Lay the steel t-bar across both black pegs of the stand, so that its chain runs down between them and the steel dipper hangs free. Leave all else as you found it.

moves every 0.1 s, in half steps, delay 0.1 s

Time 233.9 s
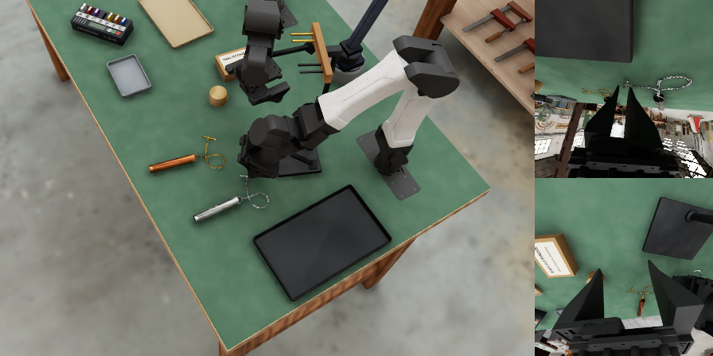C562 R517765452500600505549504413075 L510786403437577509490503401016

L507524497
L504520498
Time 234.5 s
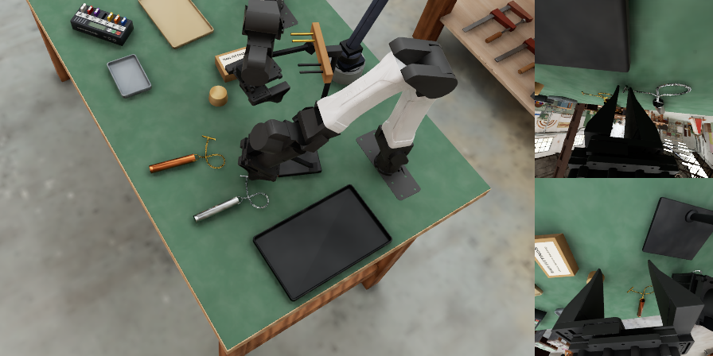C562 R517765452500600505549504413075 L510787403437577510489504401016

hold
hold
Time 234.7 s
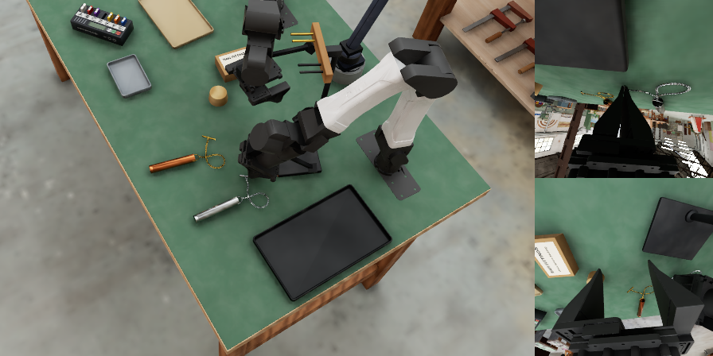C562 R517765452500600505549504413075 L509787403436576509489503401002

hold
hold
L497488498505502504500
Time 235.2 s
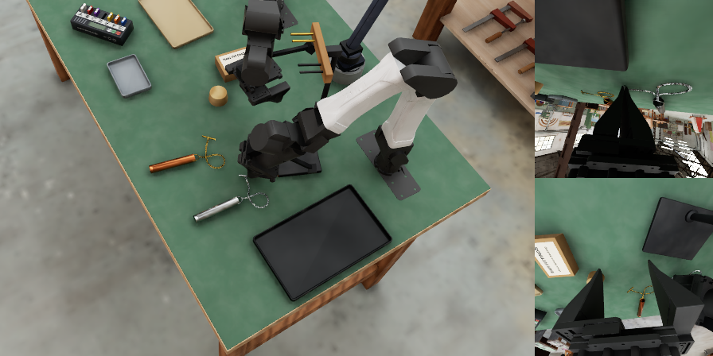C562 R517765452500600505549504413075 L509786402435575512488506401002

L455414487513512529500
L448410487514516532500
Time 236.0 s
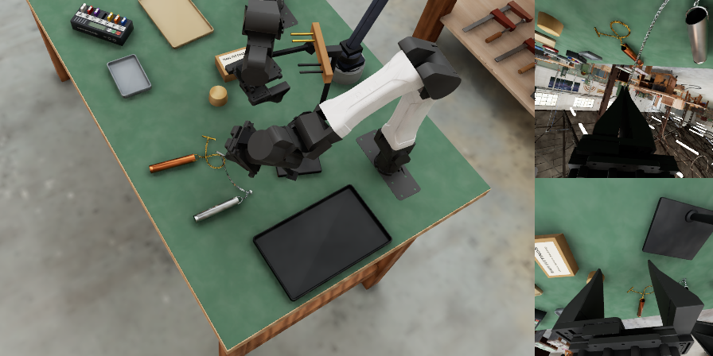C562 R517765452500600505549504413075 L494757400421545542457509410002

L465410494489528529500
L470396493482526529500
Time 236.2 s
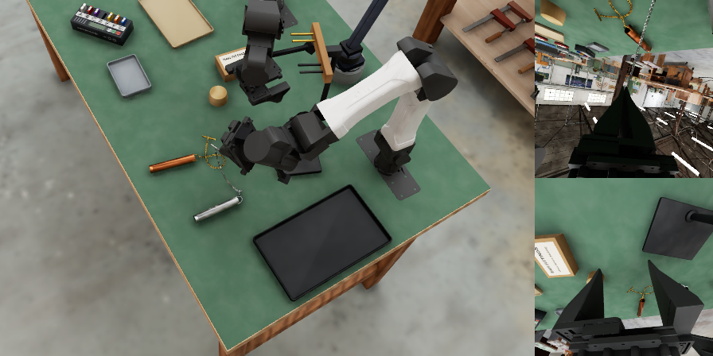C562 R517765452500600505549504413075 L491749400422539548448502415002

L477390488474520528500
L487388481468514527500
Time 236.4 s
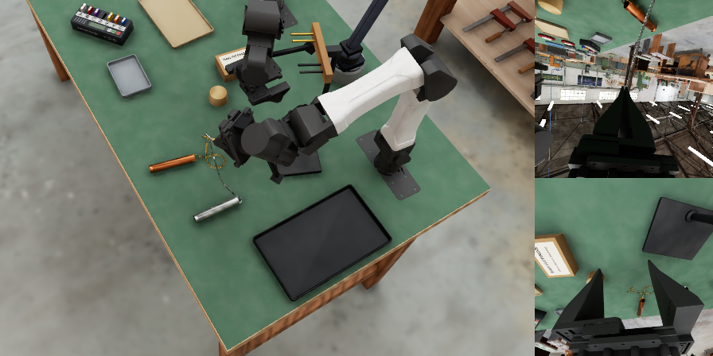C562 R517765452500600505549504413075 L488739399422536551443490419002

L500392473465508524500
L516388465460502521500
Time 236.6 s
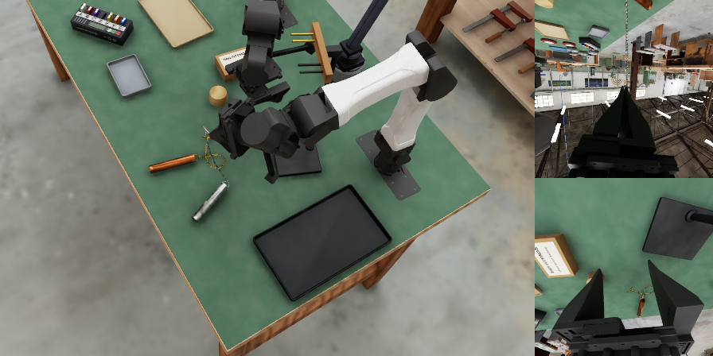C562 R517765452500600505549504413075 L488731397421536550441479422002

L529384459456498520500
L545384458454494516500
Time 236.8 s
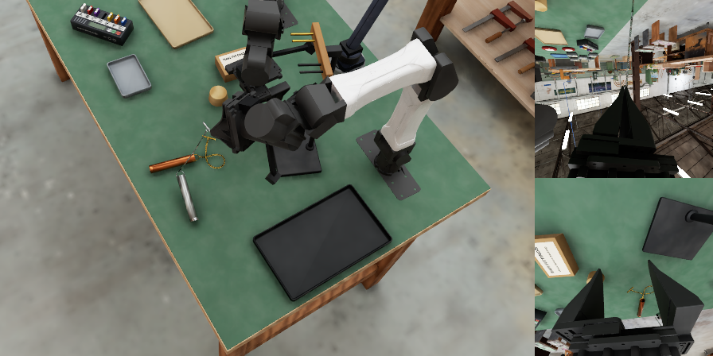C562 R517765452500600505549504413075 L489723393419539545442466426002

L558394461455494512500
L567406469455494507500
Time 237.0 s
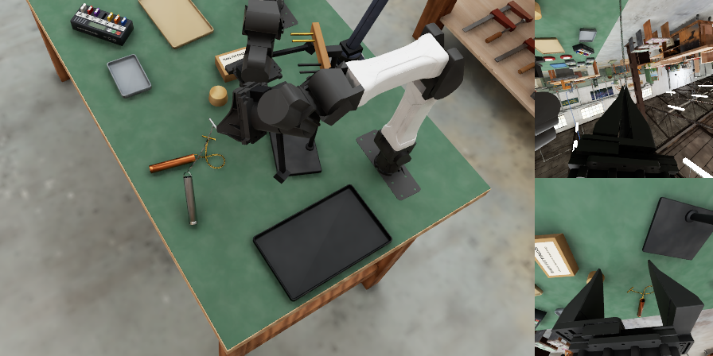C562 R517765452500600505549504413075 L494714389417542538445454430002

L573418481458498504500
L575424510463506503500
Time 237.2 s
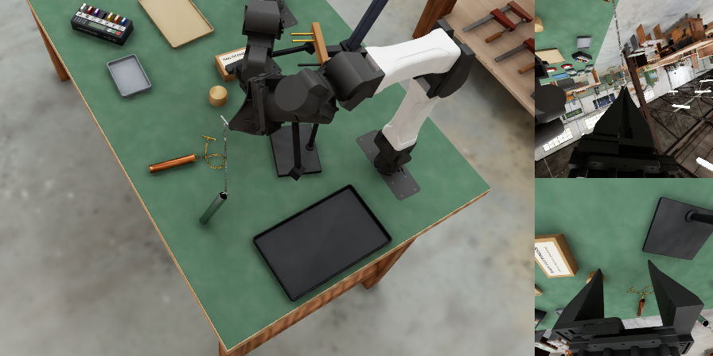C562 R517765452500600505549504413075 L500707387417546531446446436002

L575426537466516505500
L570428563473524507500
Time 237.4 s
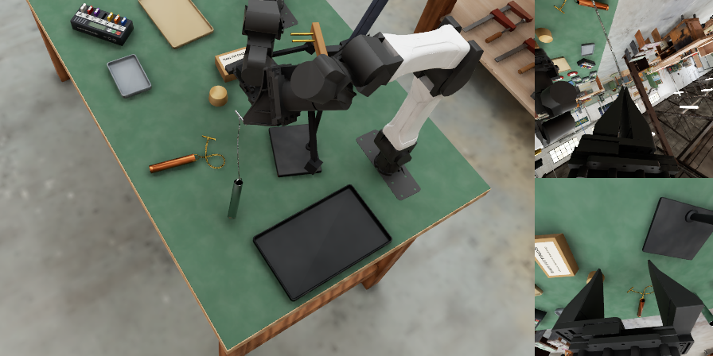C562 R517765452500600505549504413075 L507702390419550530443440444002

L566432582477530511500
L559442592483534513500
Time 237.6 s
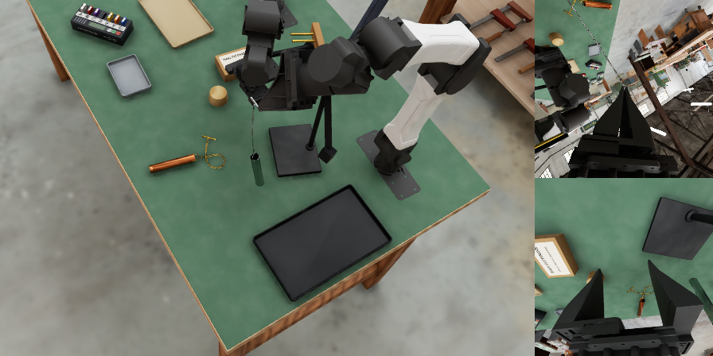C562 R517765452500600505549504413075 L512697397421551534439436453002

L551452586486534512500
L541460567487526511500
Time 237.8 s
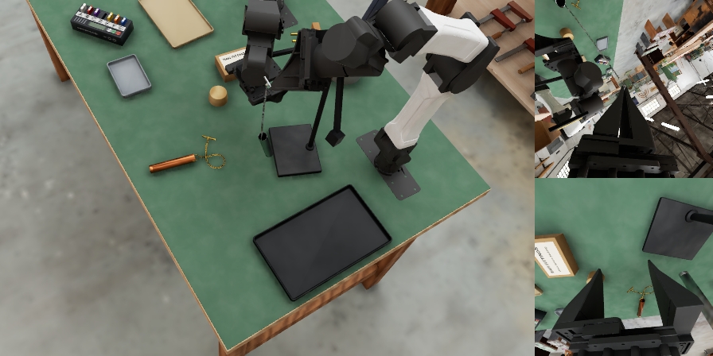C562 R517765452500600505549504413075 L517694404423550540436433462002

L532466548490518510500
L520478524493506510500
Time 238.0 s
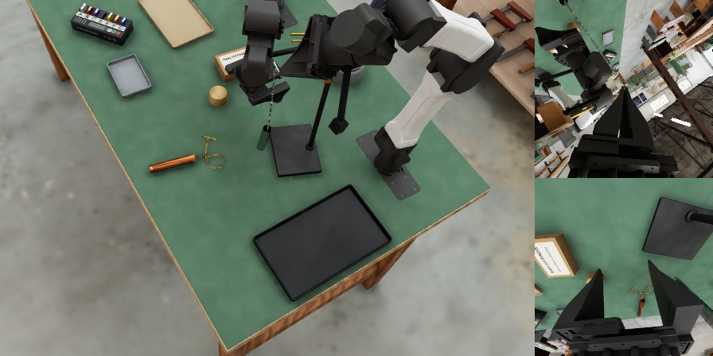C562 R517765452500600505549504413075 L520692409425550543435431468002

L513486507495498506500
L508494496499494504500
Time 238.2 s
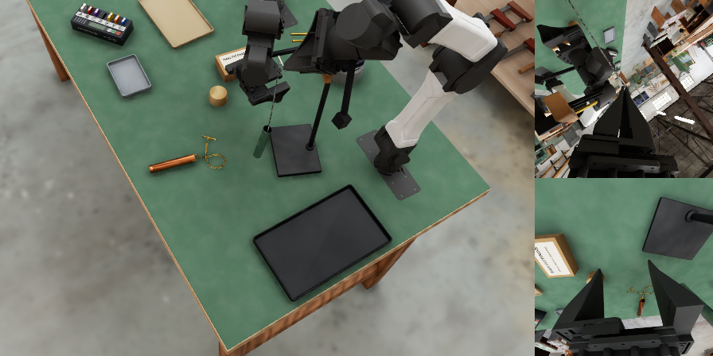C562 R517765452500600505549504413075 L521691409424550542436430468002

L506498492502492504500
L503498492502494504500
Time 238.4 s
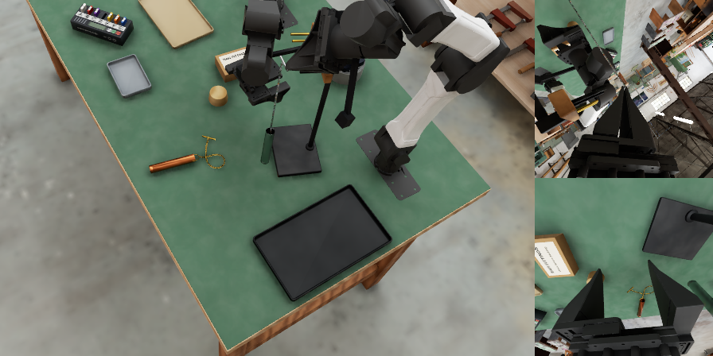C562 R517765452500600505549504413075 L522691409423550541437430466002

L500494493
hold
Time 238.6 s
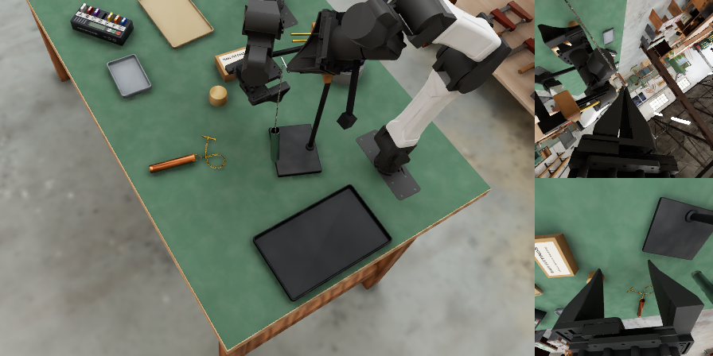C562 R517765452500600505549504413075 L522692409423549540437431465002

hold
hold
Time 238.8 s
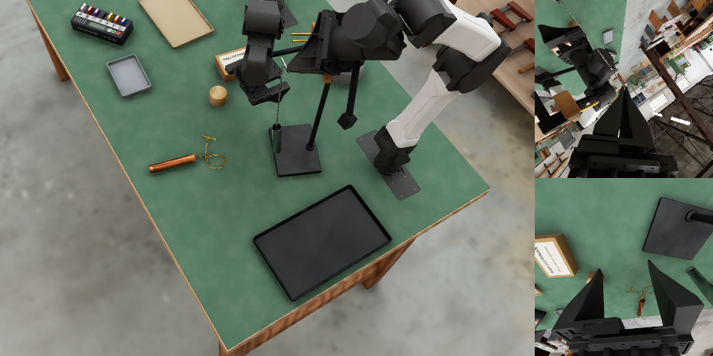C562 R517765452500600505549504413075 L522692409423550540437431465002

hold
hold
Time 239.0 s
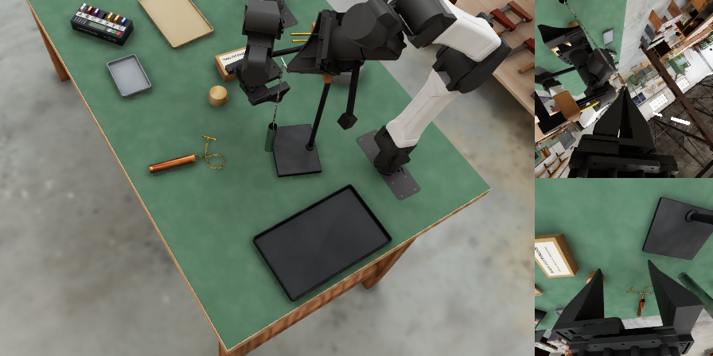C562 R517765452500600505549504413075 L522692409423550540437431465002

hold
hold
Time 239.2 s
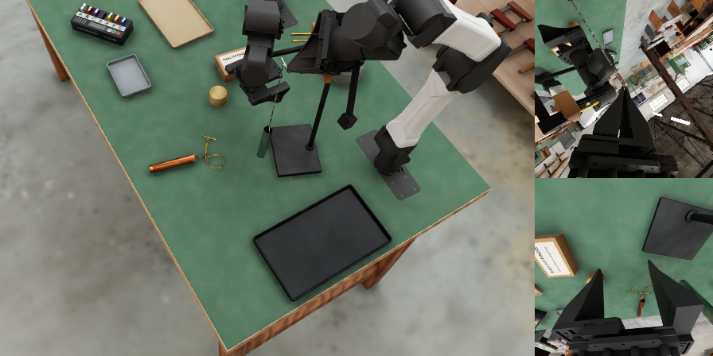C562 R517765452500600505549504413075 L522692409423550540437431465002

hold
hold
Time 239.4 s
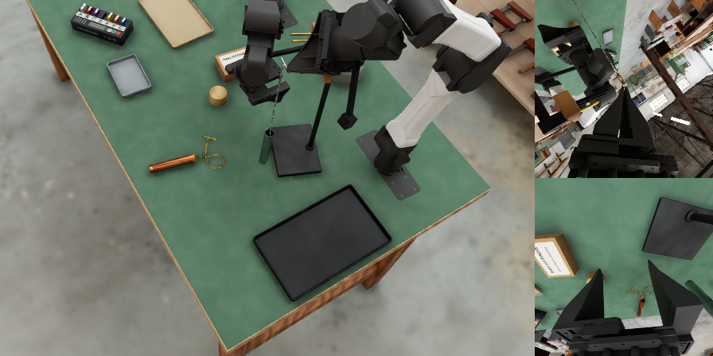C562 R517765452500600505549504413075 L522692409423550540437431465002

hold
hold
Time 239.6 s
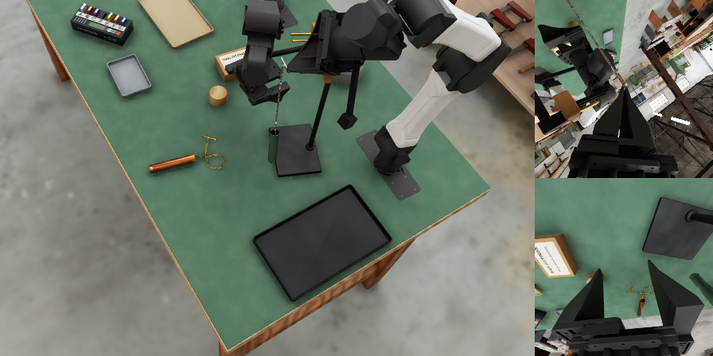C562 R517765452500600505549504413075 L522692409423550540437431465002

hold
hold
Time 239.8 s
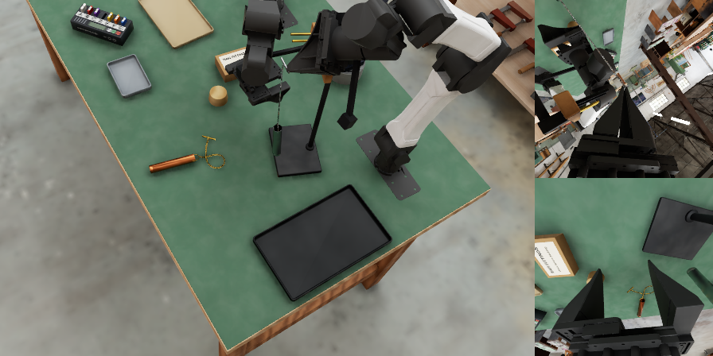C562 R517765452500600505549504413075 L522692409423550540437431465002

hold
hold
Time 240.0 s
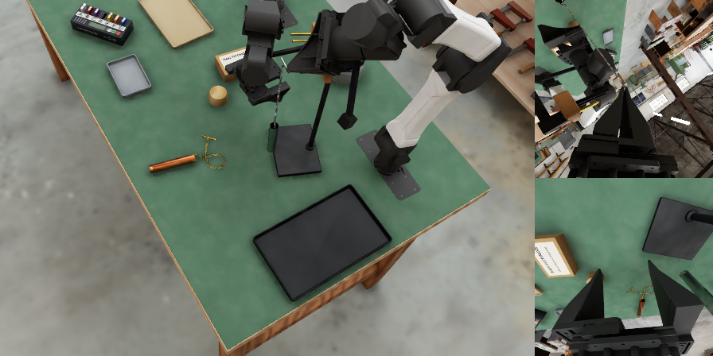C562 R517765452500600505549504413075 L522692409423550540437431465002

hold
hold
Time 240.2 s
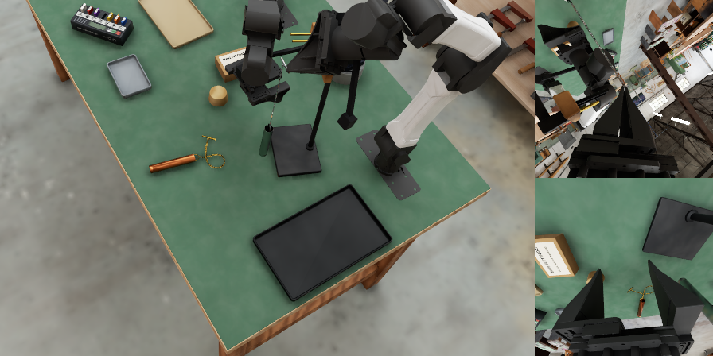C562 R517765452500600505549504413075 L522692409423550540437431465002

hold
hold
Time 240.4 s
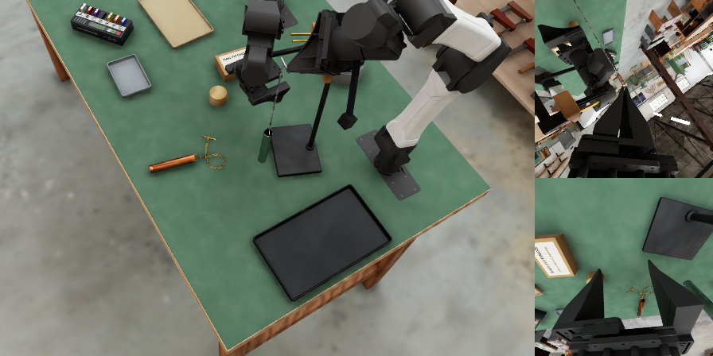C562 R517765452500600505549504413075 L522692409423550540437431465002

hold
hold
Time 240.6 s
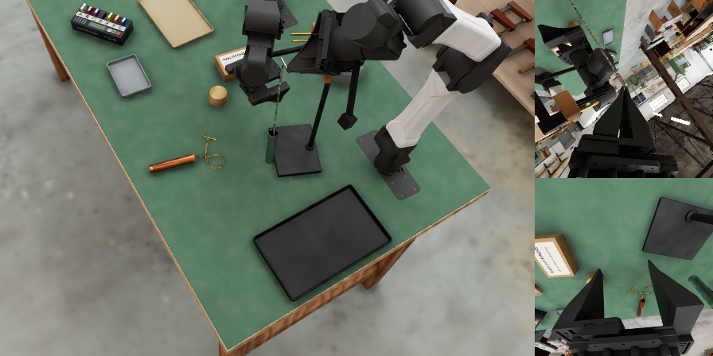C562 R517765452500600505549504413075 L522692409423550540437431465002

hold
hold
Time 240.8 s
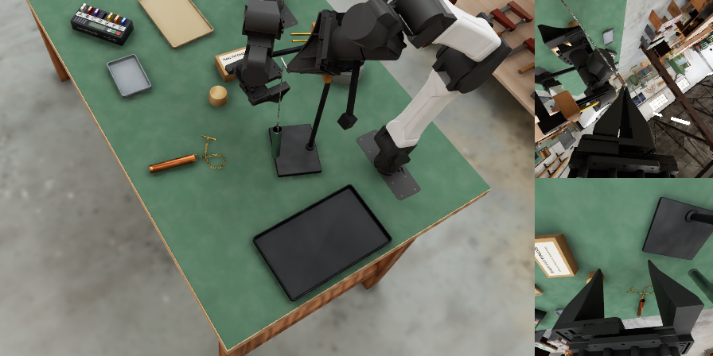C562 R517765452500600505549504413075 L522692409423550540437431465002

hold
hold
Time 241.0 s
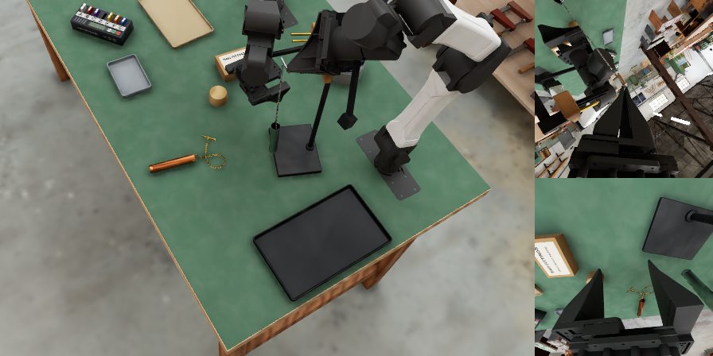C562 R517765452500600505549504413075 L522692409423550540437431465002

hold
hold
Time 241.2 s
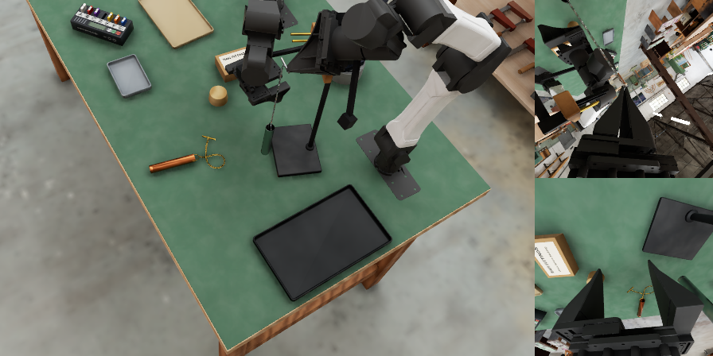C562 R517765452500600505549504413075 L522692409423550540437431465002

hold
hold
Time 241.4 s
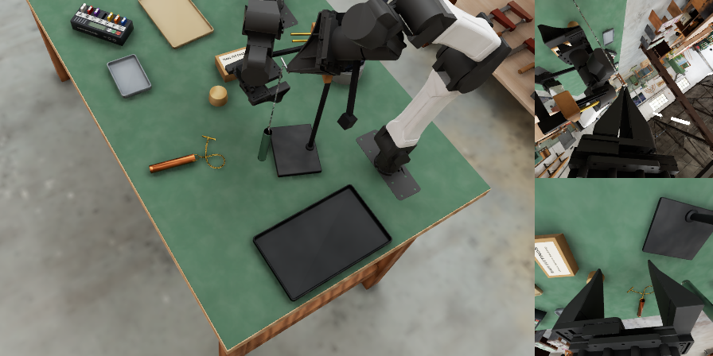C562 R517765452500600505549504413075 L522692409423550540437431465002

hold
hold
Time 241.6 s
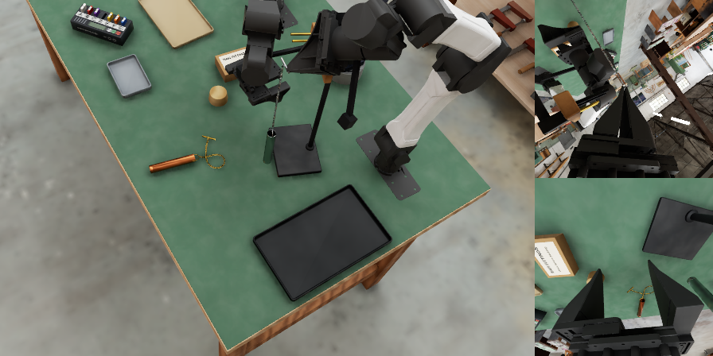C562 R517765452500600505549504413075 L522692409423550540437431465002

hold
hold
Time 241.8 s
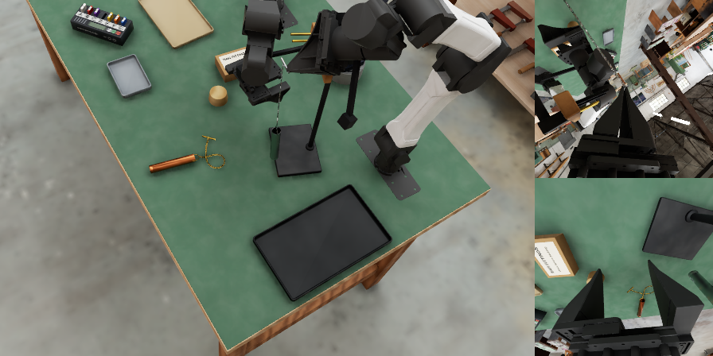C562 R517765452500600505549504413075 L522692409423550540437431465002

hold
hold
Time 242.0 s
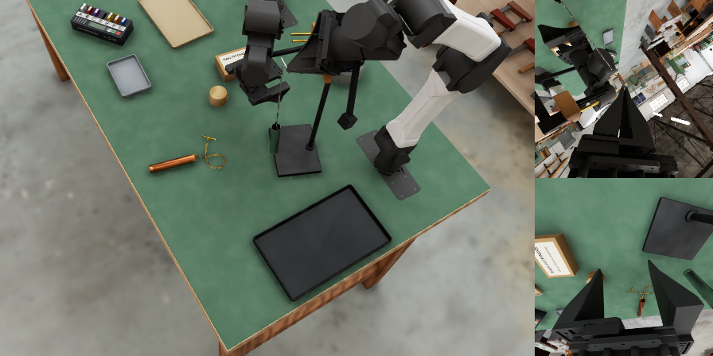C562 R517765452500600505549504413075 L522692409423550540437431465002

hold
hold
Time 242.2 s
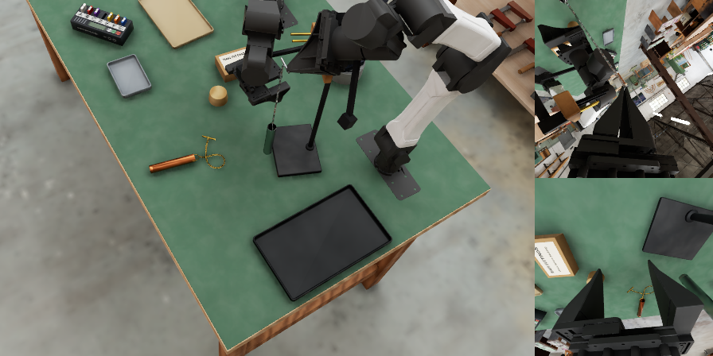C562 R517765452500600505549504413075 L522692409423550540437431465002

hold
hold
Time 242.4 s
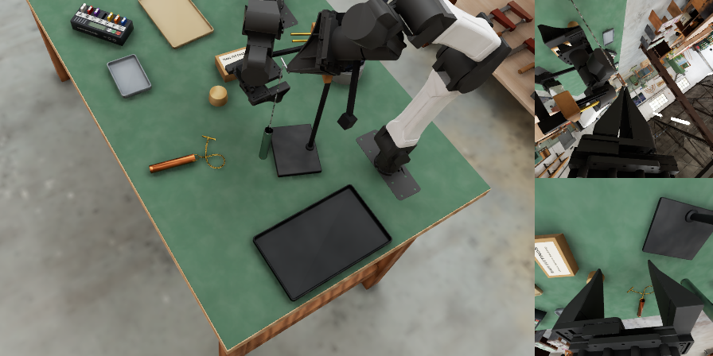C562 R517765452500600505549504413075 L522692409423550540437431465002

hold
hold
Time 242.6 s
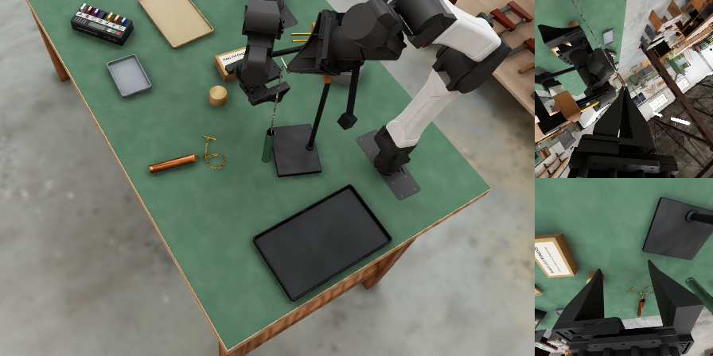C562 R517765452500600505549504413075 L522692409423550540437431465002

hold
hold
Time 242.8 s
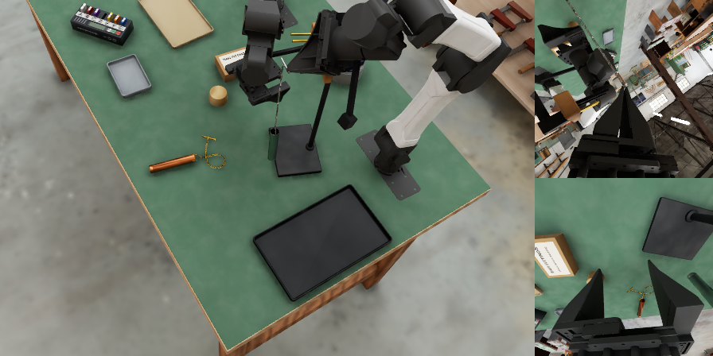C562 R517765452500600505549504413075 L522692409423550540437431465002

hold
hold
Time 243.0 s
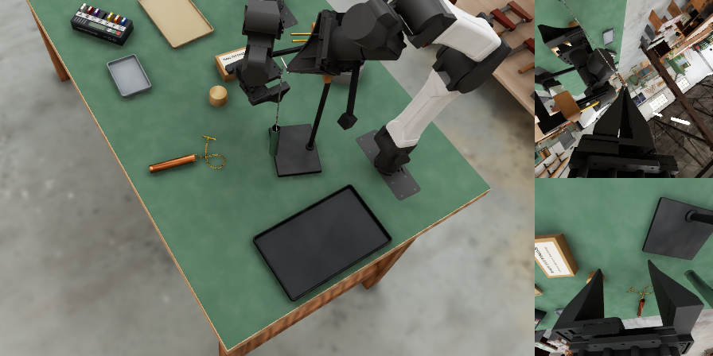C562 R517765452500600505549504413075 L522692409423550540437431465002

hold
hold
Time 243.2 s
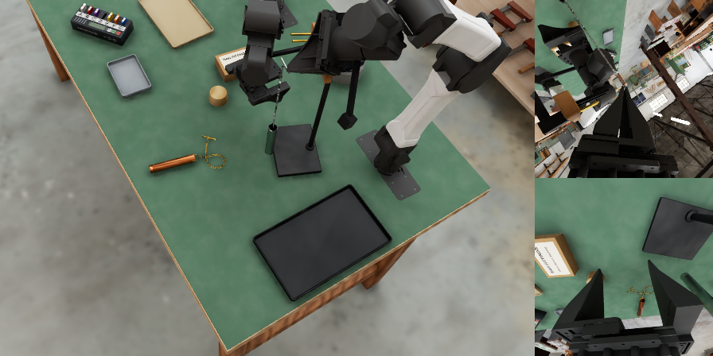C562 R517765452500600505549504413075 L522692409423550540437431465002

hold
hold
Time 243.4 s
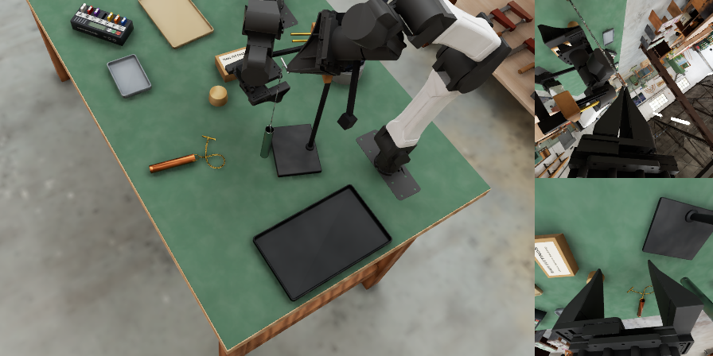C562 R517765452500600505549504413075 L522692409423550540437431465002

hold
hold
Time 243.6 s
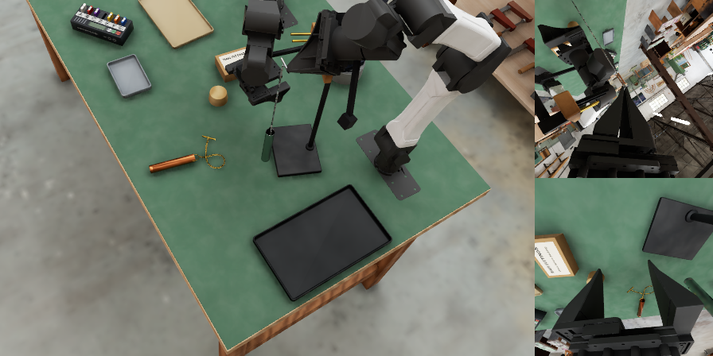C562 R517765452500600505549504413075 L522692409423550540437431465002

hold
hold
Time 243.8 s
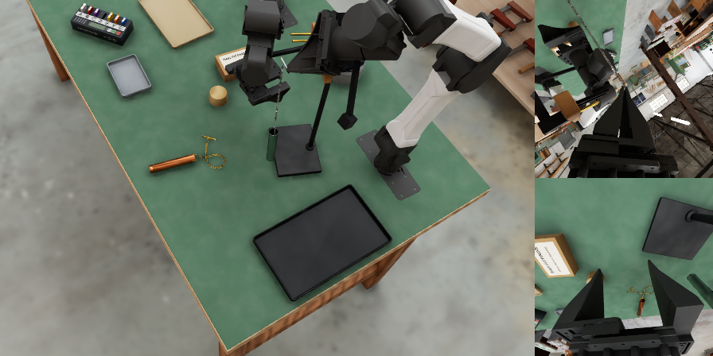C562 R517765452500600505549504413075 L522692409423550540437431465002

hold
hold
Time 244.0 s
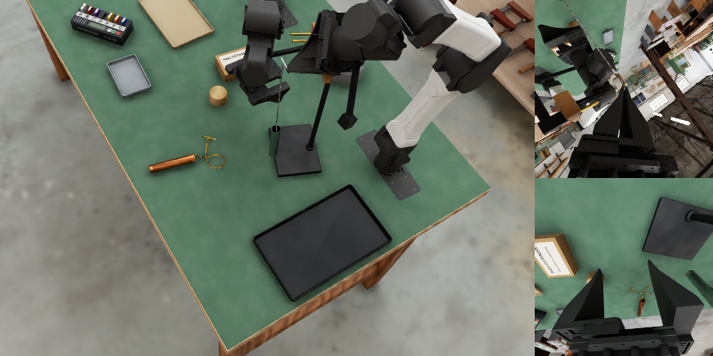C562 R517765452500600505549504413075 L522692409423550540437431465002

hold
hold
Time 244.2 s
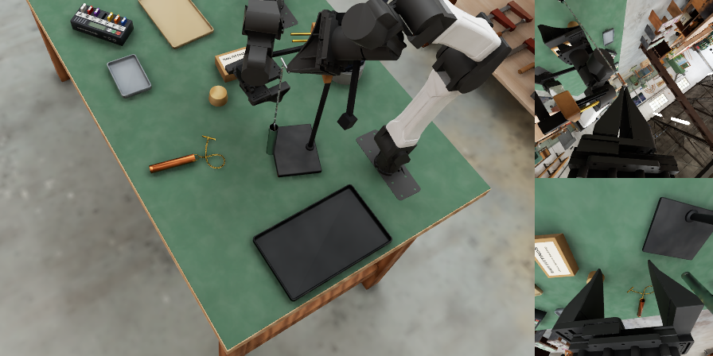C562 R517765452500600505549504413075 L522692409423550540437431465002

hold
hold
